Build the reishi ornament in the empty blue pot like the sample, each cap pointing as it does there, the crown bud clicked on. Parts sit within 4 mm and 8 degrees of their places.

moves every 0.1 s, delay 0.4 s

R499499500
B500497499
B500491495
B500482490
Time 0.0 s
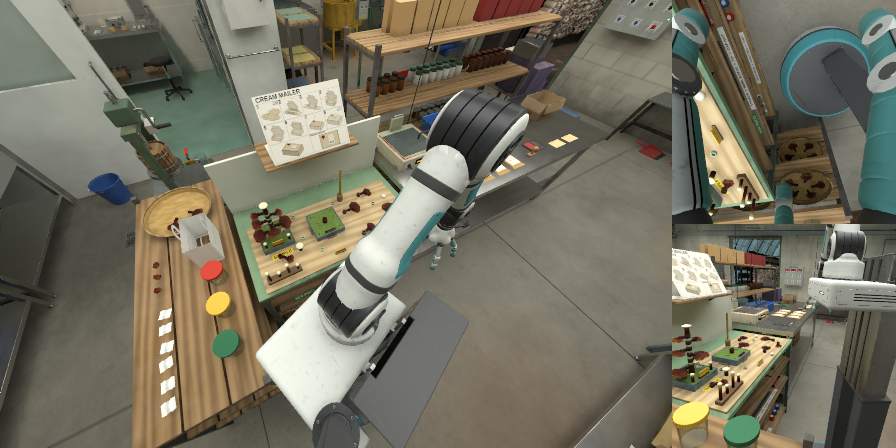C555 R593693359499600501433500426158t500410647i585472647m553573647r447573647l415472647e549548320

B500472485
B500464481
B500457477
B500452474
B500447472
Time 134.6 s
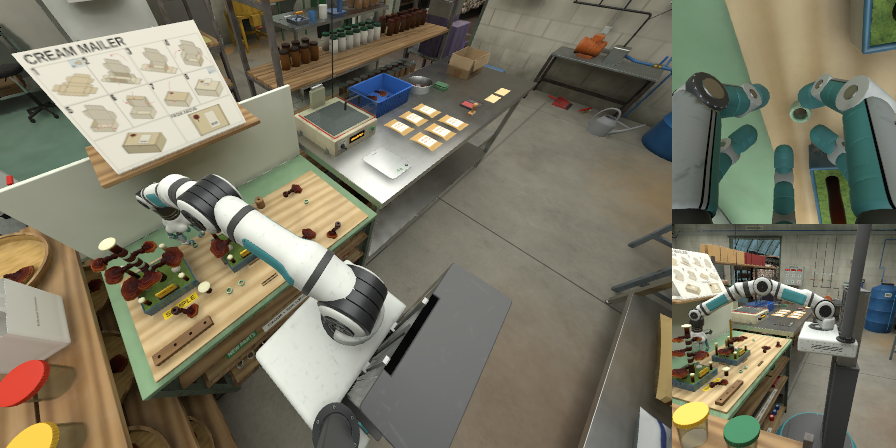C555 R352699375498600504461503408048t500468647i530490647m518526647r481526647l470490647e436596327

R502498500
hold
hold
R501502500500502501500t500504500i497501500m498497500r502497500l504501500
R502505500500504501500t500505500i495502500m497496500r503496500l505502500
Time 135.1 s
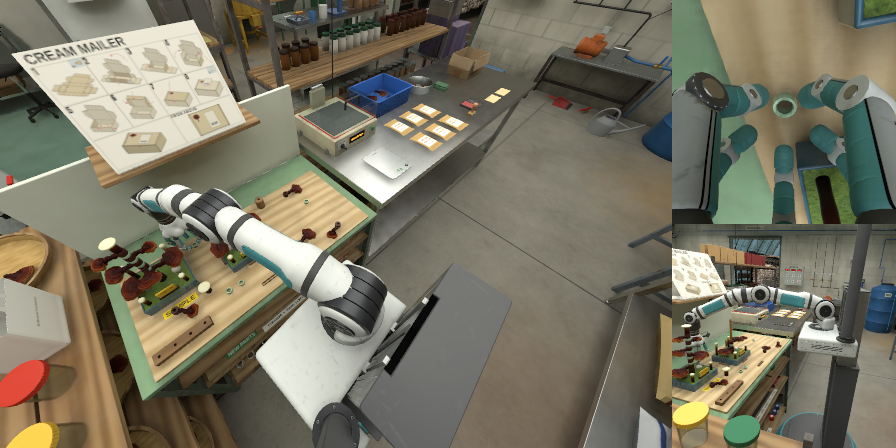C555 R351701372501600500462500407048t500468647i530490647m518526647r481526647l470490647e434601326

R503511500500505500500t500505500m497496500r503495500l505502500
R502514500500504500500t500503499i496501498m497496498r503496498l504501498
R502513500t500506497i491503496m495492496r506492496l509503496
R501508500500501501500t500503500i497501500m499498500r502498500l503501500
Rt500505501i496501501m498497501r503497501l504501501
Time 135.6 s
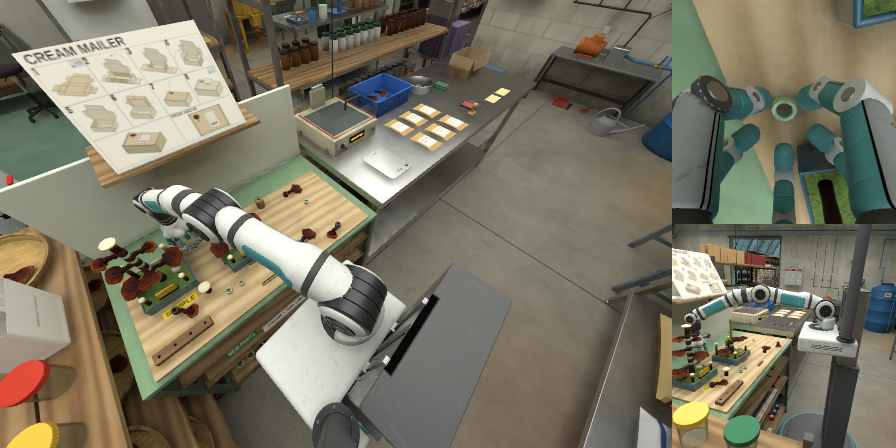C555 R351703372500600500458500409040t500472647i527491647m516523647r483523647l473492647e434602327

Rt500506502i495501502m499498502r501499502l505502502
R502499499t500504501i497501501r502497501l503501501
Rt500505500i496501500m497497500r503496500l504501500
Rt500502499i499501499m499499499r501499499l502500499
Rt500505498i494502497m497496497r503495497l506502497
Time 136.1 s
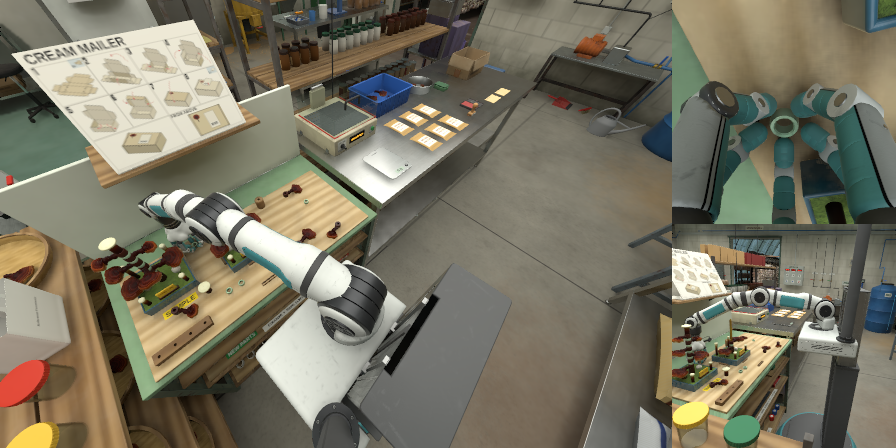C555 R351708372499600500456500410027t500479647i520493646m513518646r487518646l480493646e434605327

Rt500507496i491503495m495493495r505493495l509503495
Rm495493496
hold
hold
R502492501
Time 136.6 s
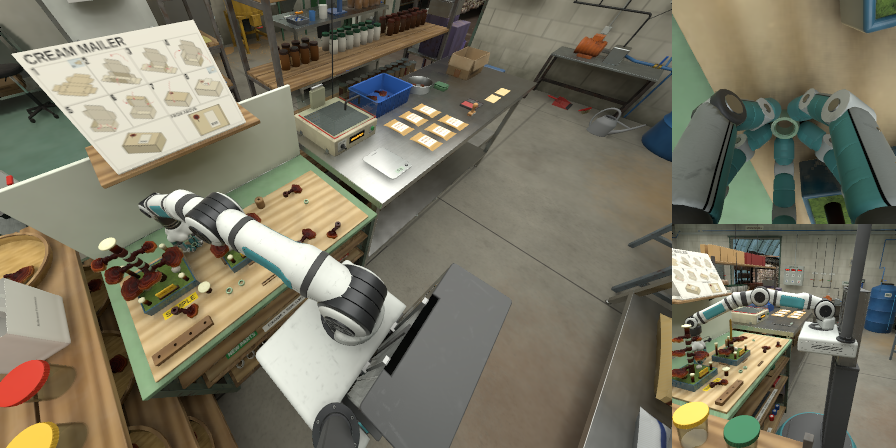C555 R351708372499600500456500410021t500483646i517495646m511515645r489515646l483495646e434605327

R503484502501502500500
R507471505503506503500
R512460508506511506500
R519451509506515507500
R524449506504517506500
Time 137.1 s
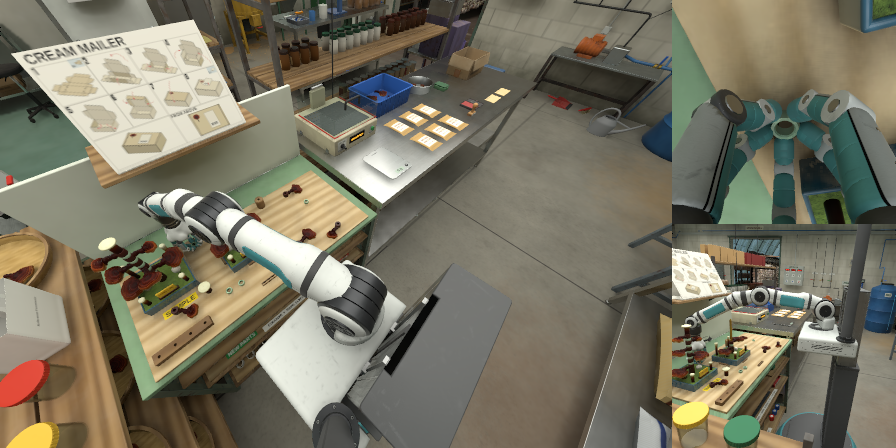C555 R351705372500600501455500411020t500483646i517495646m511515645r489515646l484495646e434602327

R527450504499518501500
R529452502494518497500
R532453501493519495500
R534453500493519495500
R535454499495518496500
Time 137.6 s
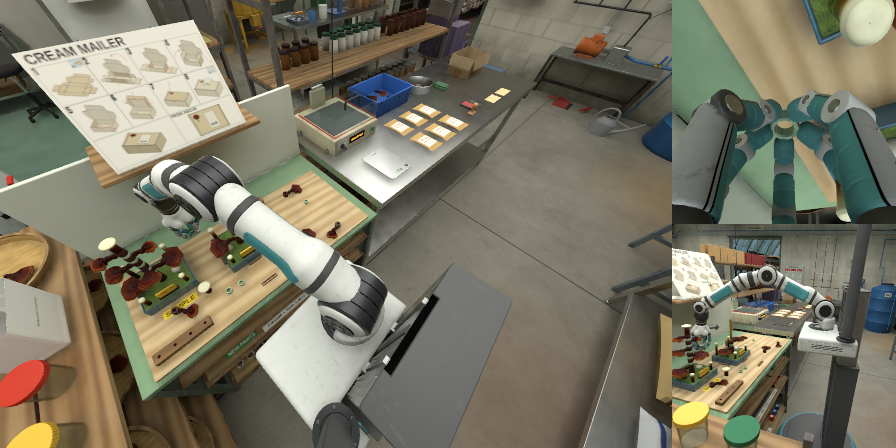C555 R361681376492599509432501426020t500483646i517495646m511515645r489515646l484495646e445574324

R535454499497518498500
R535454497499518499500
R535454496499518499500
R537457494499518499500
R538461493499518499500r506494496
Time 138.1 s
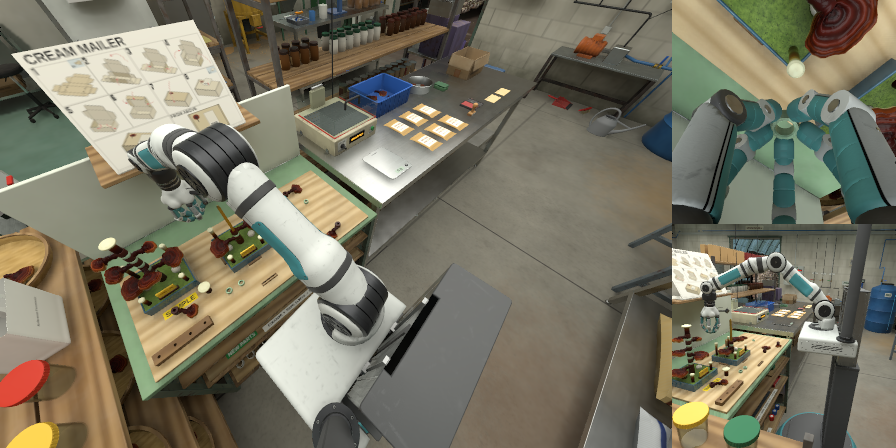C555 R378657375499600501411500454020t500483646i517495646m511515645r489515646l484495646e458557321

R536471493500515499500
R530483493500510499500
R519499495500506500500
R510512498
R505518500
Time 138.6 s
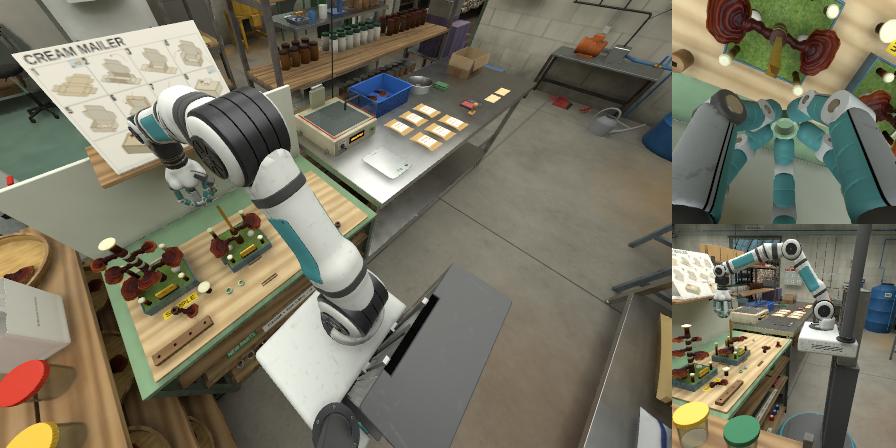C555 R397636372500600500401500484020t500483646i517495646m511515645r489515646l484495646e474542313

R502516500499500499500
R502515500
R501515500
R501514500502500499500
R500513499504500496500
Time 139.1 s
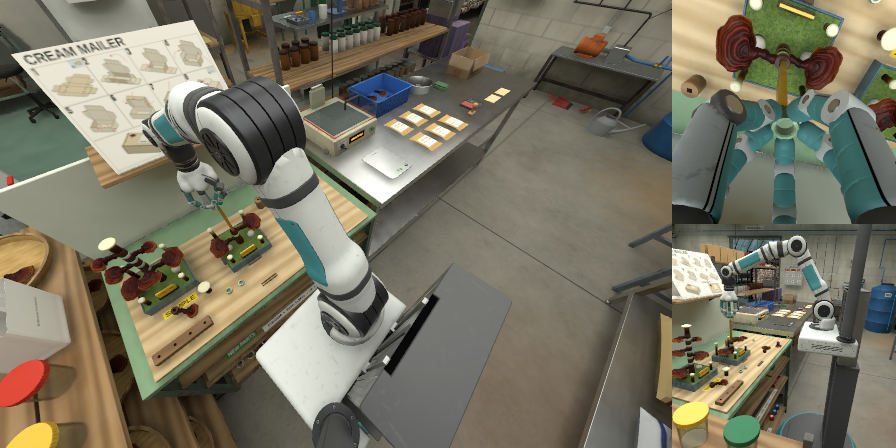C555 R402641371500600500401500490020t500483646i517495646m511515646r489515646l484495646e477541312

R500513498508500492500
R499514497511500488500
R498514497512500487500
R498514497513500486500
R498515496513499486500m495495497l507503497
